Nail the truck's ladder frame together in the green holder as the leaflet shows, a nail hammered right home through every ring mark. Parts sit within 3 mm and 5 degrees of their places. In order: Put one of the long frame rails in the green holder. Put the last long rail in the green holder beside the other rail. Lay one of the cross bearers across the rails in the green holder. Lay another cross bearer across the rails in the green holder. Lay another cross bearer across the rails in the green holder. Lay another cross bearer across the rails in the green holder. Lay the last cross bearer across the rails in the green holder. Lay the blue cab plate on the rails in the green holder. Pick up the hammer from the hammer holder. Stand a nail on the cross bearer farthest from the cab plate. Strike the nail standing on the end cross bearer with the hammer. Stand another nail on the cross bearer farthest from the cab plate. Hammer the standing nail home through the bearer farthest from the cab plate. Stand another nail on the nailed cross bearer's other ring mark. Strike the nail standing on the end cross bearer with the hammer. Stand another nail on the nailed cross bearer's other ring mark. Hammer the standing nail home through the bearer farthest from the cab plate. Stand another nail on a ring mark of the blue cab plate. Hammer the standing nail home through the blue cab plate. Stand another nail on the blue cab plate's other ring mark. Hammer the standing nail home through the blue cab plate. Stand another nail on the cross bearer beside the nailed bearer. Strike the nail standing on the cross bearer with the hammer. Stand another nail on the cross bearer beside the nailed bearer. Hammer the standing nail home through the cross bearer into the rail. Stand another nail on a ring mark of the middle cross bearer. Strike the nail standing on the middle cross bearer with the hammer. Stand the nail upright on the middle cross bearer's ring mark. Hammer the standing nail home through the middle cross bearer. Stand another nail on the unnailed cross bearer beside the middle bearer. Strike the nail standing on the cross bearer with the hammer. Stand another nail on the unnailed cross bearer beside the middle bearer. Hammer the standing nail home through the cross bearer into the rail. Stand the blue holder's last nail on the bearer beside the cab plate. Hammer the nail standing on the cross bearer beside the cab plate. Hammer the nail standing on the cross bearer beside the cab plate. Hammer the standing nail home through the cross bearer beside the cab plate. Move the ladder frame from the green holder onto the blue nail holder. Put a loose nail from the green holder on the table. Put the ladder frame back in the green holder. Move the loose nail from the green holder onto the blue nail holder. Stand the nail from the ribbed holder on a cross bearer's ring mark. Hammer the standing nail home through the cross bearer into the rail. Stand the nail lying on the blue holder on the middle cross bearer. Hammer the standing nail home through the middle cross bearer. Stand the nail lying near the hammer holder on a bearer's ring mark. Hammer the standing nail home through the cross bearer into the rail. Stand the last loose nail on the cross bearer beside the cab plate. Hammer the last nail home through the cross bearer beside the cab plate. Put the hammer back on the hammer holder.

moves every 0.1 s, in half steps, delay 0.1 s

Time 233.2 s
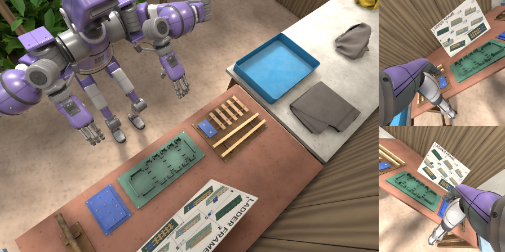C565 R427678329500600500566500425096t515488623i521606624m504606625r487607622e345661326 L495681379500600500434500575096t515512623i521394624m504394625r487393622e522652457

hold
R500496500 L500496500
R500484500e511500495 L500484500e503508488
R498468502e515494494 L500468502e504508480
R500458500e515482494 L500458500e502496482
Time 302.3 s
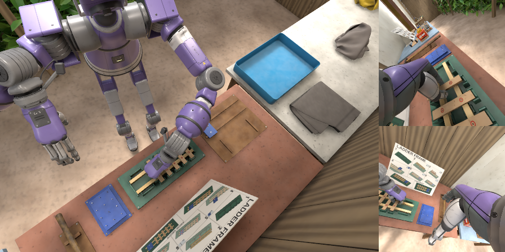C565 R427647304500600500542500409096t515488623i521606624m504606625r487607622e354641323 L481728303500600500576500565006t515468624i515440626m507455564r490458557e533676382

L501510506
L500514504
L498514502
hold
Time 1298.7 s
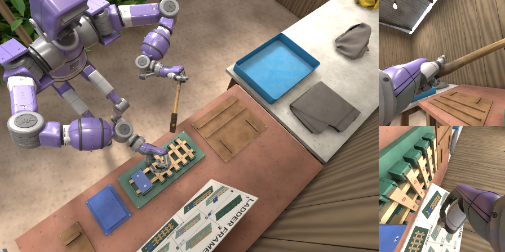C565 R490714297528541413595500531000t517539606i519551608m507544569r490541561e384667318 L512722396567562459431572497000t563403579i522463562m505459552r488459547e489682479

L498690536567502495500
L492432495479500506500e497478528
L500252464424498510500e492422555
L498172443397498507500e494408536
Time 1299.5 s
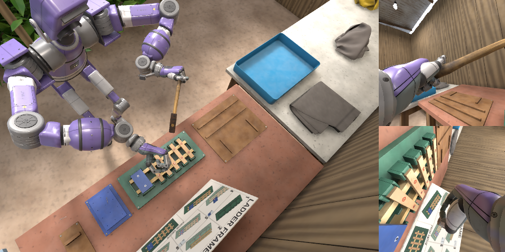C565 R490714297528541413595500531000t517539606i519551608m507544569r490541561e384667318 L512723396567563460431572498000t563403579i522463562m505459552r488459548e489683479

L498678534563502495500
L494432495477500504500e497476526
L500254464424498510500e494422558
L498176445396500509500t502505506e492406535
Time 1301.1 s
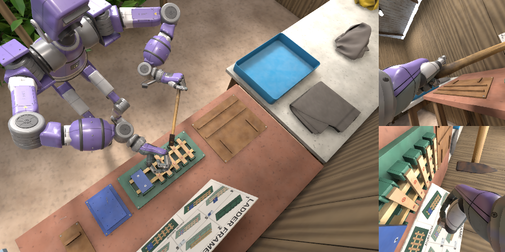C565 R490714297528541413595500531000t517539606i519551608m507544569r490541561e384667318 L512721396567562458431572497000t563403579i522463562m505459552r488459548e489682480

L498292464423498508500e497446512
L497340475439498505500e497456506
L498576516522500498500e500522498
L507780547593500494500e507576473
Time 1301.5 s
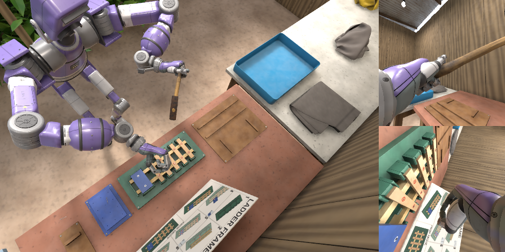C565 R489714297528541413595500531000t517539606i519551608m507544569r490541561e384667318 L511703392566553447430569481000t564403578i522462561m505459552r488459548e488677481

L508846557619500493500e510598431
L499682532565502495500
L492430495477500506500e497476528
L498254468424498510500e493422562
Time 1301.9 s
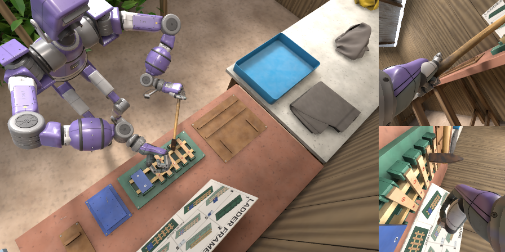C565 R490714297528541413595500531000t517539606i519551608m507544569r490541561e384667318 L512735398567566466431572504000t562400574i522462562m505459552r488460548e489687477

L498178445399500507500e492412535
L493308469437500503500t498500501e496452516
L498574516526500497500t500501501e500518496
L507776547597500493500e507570473
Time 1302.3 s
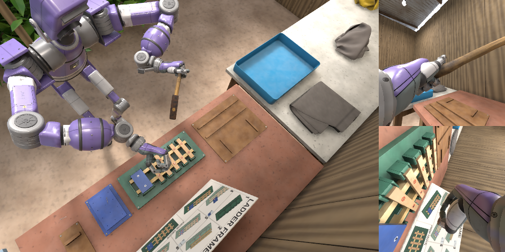C565 R489714297528541413595500531000t517539606i519551608m507544569r490541561e384667318 L511703392566553446430568481000t563402578i522462561m505459552r488459548e488678481

L508840559620500491500t502502502e509594433
L498682534565502495500
L492432495479500506500e497476526
L498254466424498510500e493424560
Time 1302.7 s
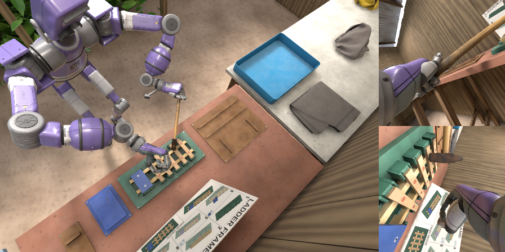C565 R490714297528541413595500531000t517539606i519551608m507544569r490541561e384667318 L512736399567566466431572505000t562399574i522461562m505459553r488460548e489687477

L498174445397500507500e492408537
L493306469t499501501
L498572516526500497500t500501501e500520498
L507778547597500495500e507572475
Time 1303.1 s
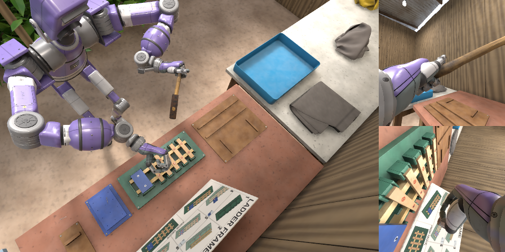C565 R489714297528541413595500531000t517539606i519551608m507544569r490541561e384667318 L511704393566553447430569482000t562402578i522462561m505459552r488459548e488678481

L508834555620500491500e510594431
L498682534567502495500e503554450
L492428495479500504500e497476528
L498252468424498510500e492422557
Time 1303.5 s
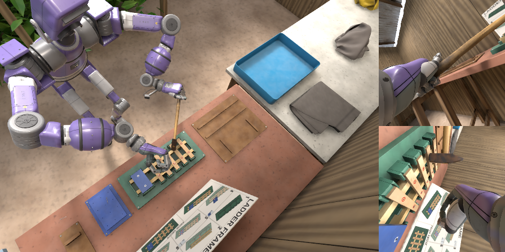C565 R490714297528541413595500531000t517539606i519551608m507544569r490541561e384667318 L512736399567566467431573506000t561399574i522461562m505459553r488461548e489687477

L498172445397500507500t504506506e492406535
L491298469435502503500t498500501
L496580518530500499500t501501501e500524500
L507774545597500493500t502503502e507574473
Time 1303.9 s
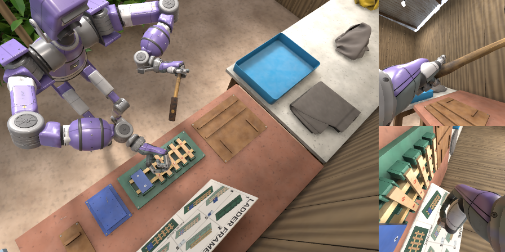C565 R489714297528541413595500531000t517539606i519551608m507544569r490541561e384667318 L511704393566554447430569482000t562402578i522463561m505459552r488459548e488678481

L508832555618500491500e510592429
L498690536567502495500
L494428495477500506500e497474530
L500254466424498510500e492424557
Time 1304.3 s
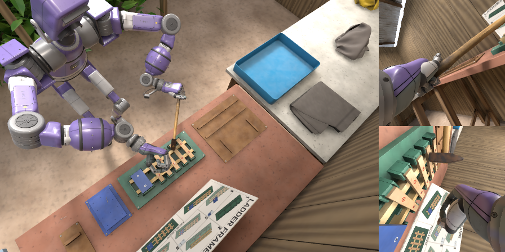C565 R490714297528541413595500531000t517539606i519551608m507544569r490541561e384667318 L512736399567566467431572506000t559399573i522461562m506459553r488460548e489687477

L498170443397500507500e492406535
L491304469437502501500t498500501
L496576518528500497500t501501502e500520498
L507776547597498495500e507574471
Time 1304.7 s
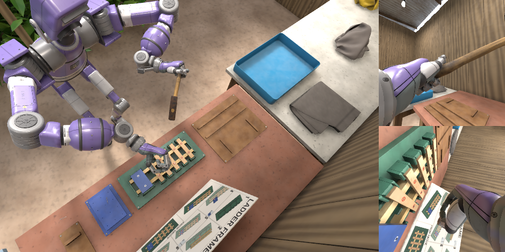C565 R489714297528541413595500531000t517539606i519551608m507544569r490541561e384667318 L511704393566553447430569482000t563402577i522462561m505459552r488459548e488678481

L508834557617500493500e508596428
L500686534565502495500
L494432495479500504500e497476526
L498328480451498507500e496442552
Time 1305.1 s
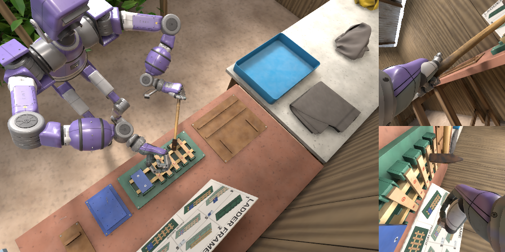C565 R490714297528541413595500531000t517539606i519551608m507544569r490541561e384667318 L512736399567566467431573505000t562399574i522461562m505459553r488460548e489687476

L498378484470500503500e497458528
L497462494492502499500t500501501
L500496500t501502501
hold
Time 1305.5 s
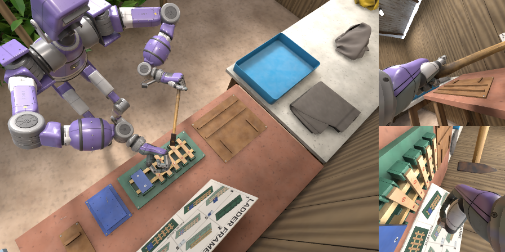C565 R490714297528541413595500531000t517539606i519551608m507544569r490541561e384667318 L512721396567562459431572497000t563403579i522463562m505459552r488459547e489682480

R496500500504506496500
R488500497511516491500t501499500i500503500m500500502r500499502
R482502496518528484500t500495501i499508500m499500505r500499505 L500498500494500501500
R477504493522536478500t500494501i499509500m499500505r500499505
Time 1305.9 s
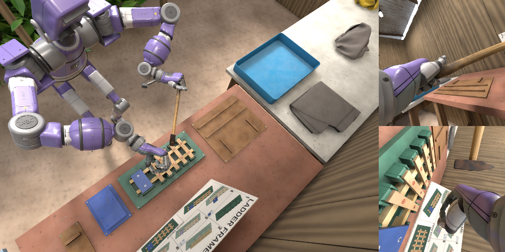C565 R488714296521546414598492520000t518538606i519554607m507544571r490540563e384668318 L512721396567562459431572497000t563403579i522463562m505459552r488459547e489682480

R475504493527540477500e506512501
R473502493527542477500
R473502493527542477500 L498498500494500501500
R473506491527542477500
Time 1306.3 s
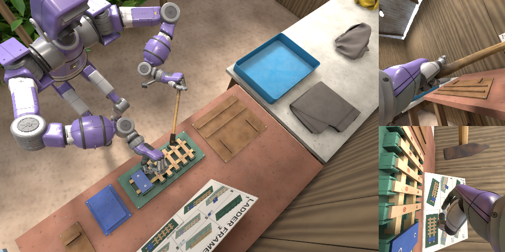C565 R481716295505561421596474486003t517533607i518560608m506544574r490540566e384672318 L512721396567562458431572497000t563404579i522463562m505459552r488459547e489682480

R473504491527542477500 L500498500
R471504491527542477500
R471502489525542477500e504508500
R471502489527544475500e502506500
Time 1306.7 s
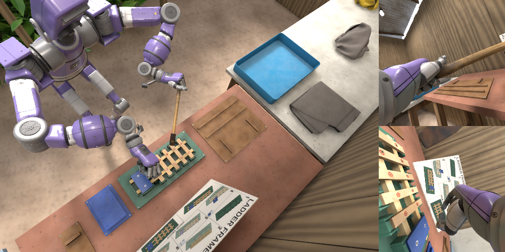C565 R474717293494576435580465451003t517533607i518560608m506544574r490540566e385675318 L512721396567562458431572496000t563404579i522463562m505459552r488459547e489682480

R471502491527542477500e502506500
R469504491527542477500
R469506489529542475500
R469504489529542475500
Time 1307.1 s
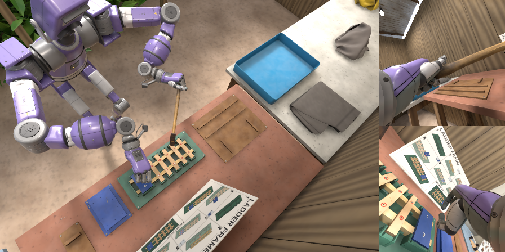C565 R468718292492589455553466423003t517533607i518560608m506544574r490540566e384677317 L512720396567562458431572496000t563404579i522463562m505459552r488459547e489682480

R467504490527544477500
R467504490527542477500
R467506488527542477500e489504495
R465504486527544477500
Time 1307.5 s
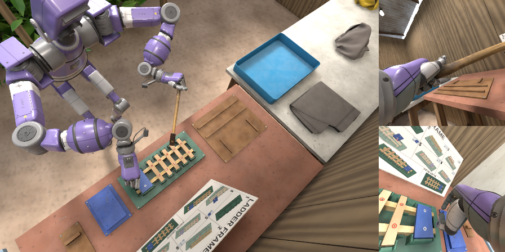C565 R461720290498597477520478404003t517533607i518560608m506544574r490540566e381679316 L512720396567562458431572496000t563404579i522463562m505459552r488459547e489682480

R465506488524544479500
R463510486522544478500
R462512484518548480500
R458514481516550486500
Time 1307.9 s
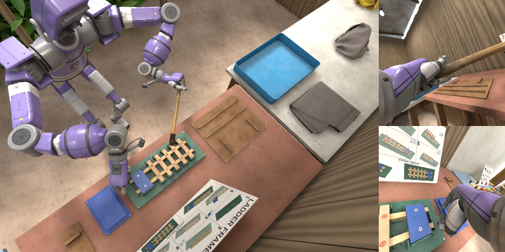C565 R453722287509599492483494402003t517533607i518560608m506544574r490540566e378682314 L512720396567562458431572496000t563404579i522463562m505459552r488459547e489682480

R458518479511552491500
R456520475505554494500e502508500
R455524473500556498500e508504501
R455524473500556500500e510500503
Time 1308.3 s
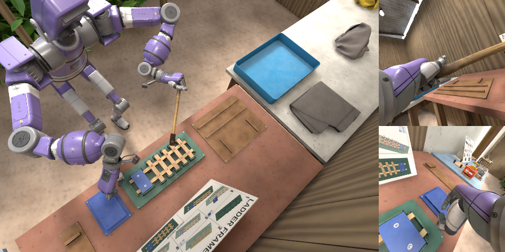C565 R444726282512599493445501417003t517533607i518560608m506544574r490540566e377684314 L512721396567562458431572496000t563404579i522463562m505459552r488459547e489682480

R456522475500552502500e512492503
R457522473500552502500e514484504
R464520478500544502500e510484505
R474512483500534500500e508490505
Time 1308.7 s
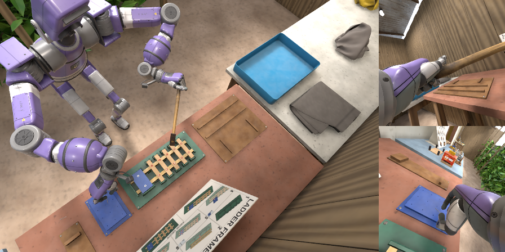C565 R435731276508599489418500442003t517533607i518560608m506544574r490540566e380682315 L512720396567562458431572496000t563404579i522463562m505459552r488459547e489682480

R483508490500520500500e506498503
R492504495
hold
hold
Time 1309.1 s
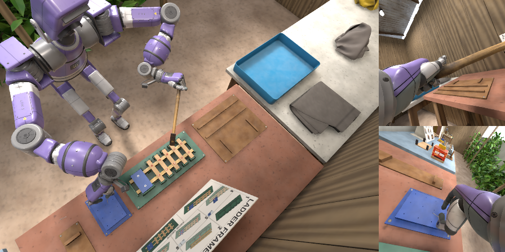C565 R433732275507599489413500450003t517533607i518560608m506544574r490540566e380682315 L512720396567562458431572496000t563404579i522463562m505459552r488459547e489682480

R502512500
R504524500498500500500
R502526500
R500520502
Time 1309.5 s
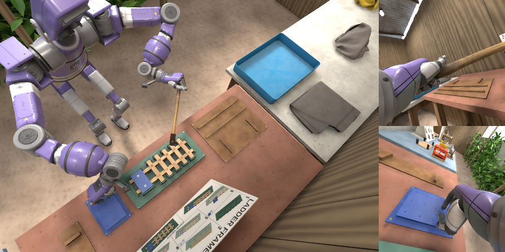C565 R433736275507599488413500450003t517533607i518560608m506544574r490540566e381684316 L512721396567562458431572496000t563404579i522463562m505459552r488459547e489682480

R500516500
R500514500
R500510500
hold
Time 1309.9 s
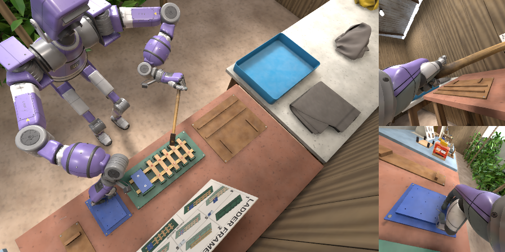C565 R433739275507599488413500450003t517533607i518560608m506544574r490540566e381685316 L512720396567562458431572496000t563404579i522463562m505459552r488459547e489682480

hold
hold
hold
hold
hold
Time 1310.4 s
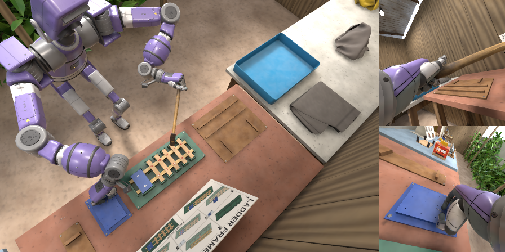C565 R433739275507599488413500450003t517533607i518560608m506544574r490540566e381685316 L512720396567562458431572496000t563404579i522463562m505459552r488459547e489682480

R500502500
hold
hold
hold
hold
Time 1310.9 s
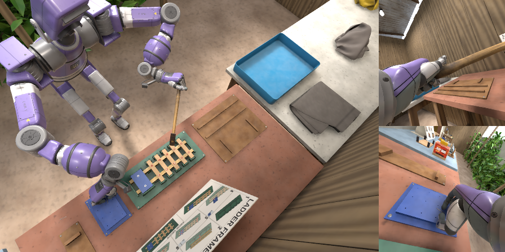C565 R433739275507599488413500450003t517534606i518560608m506544574r490540566e381685316 L512720396567562458431572496000t563404579i522463562m505459552r488459547e489682480

Rt500505500i500495500
hold
hold
Ri500495500
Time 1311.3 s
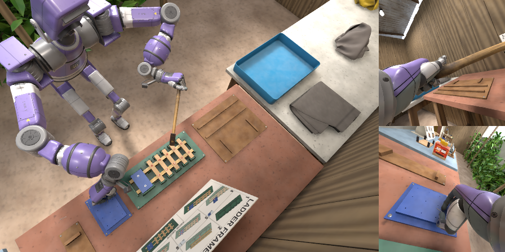C565 R433739275507599488413500450000t517538606i518557608m506544574r490540566e381685316 L512720396567562458431572496000t563404579i522463562m505459552r488459547e489682480

hold
Rt500501500i501495500
Rt500503500
Rt500504500
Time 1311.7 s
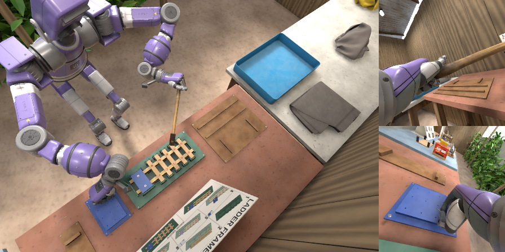C565 R433739275507599488413500450000t517539606i519552608m506543574r490540566e381685316 L512720396567562458431572496000t563404579i522463562m505459552r488459547e489682480

hold
Rt500501499i500497499r500500499
Rt501502498i501495497m500500497r500500497
hold
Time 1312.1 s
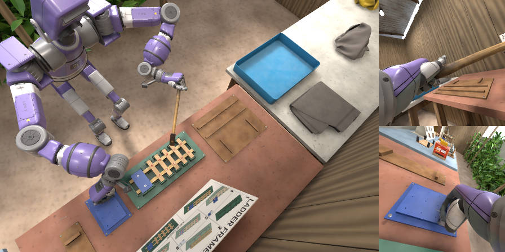C565 R433739275507599488413500450000t517541607i519552608m506544574r490540565e381685316 L512720396567562458431572496000t563404579i522463562m505459552r488459547e489682480

Rt501504498m500500497r500500497
Rt500503499i500497499m500500497r500500497
Rt500502499m501500497
Rr500501498
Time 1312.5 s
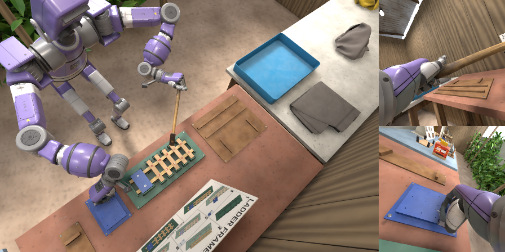C565 R433739275507599488413500450000t518540606i520551608m506544569r490540561e381685316 L512720396567562458431572496000t563404579i522463562m505459552r488459547e489682480

Rm500500499
hold
Rt500503498i500497498
Rm500500499
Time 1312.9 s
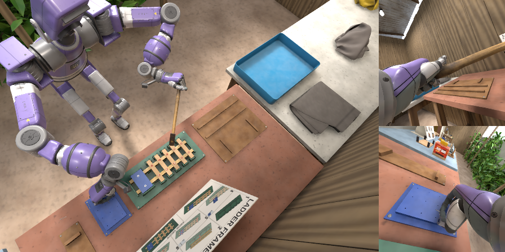C565 R433739275507599488413500450000t517540606i520551608m506544568r490541560e381685316 L512720396567562458431572496000t563404579i522463562m505459552r488459547e489682480

Rr500501499
Rt501503499i501498499
Rr500500501
R500496500m500500501
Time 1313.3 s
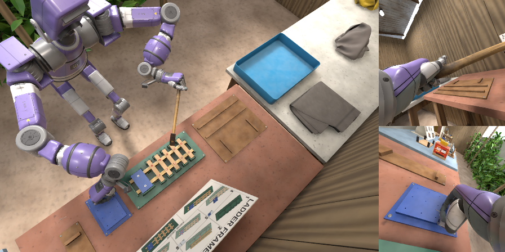C565 R433739275507599488413500450000t517540606i520551608m506544567r490542559e381685316 L512720396567562458431572496000t563404579i522463562m505459552r488459547e489682480

R500490500
R500478500
R500464500
R500458500
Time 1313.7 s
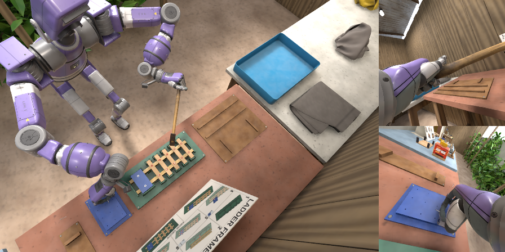C565 R434736275507599488413500450000t518540607i520551608m506544568r490541561e381683316 L512720396567562458431572496000t563404579i522463562m505459552r488459547e489682480

R500456500e500466500
R500468500e502470500
R500484500e502486500
Re500496500
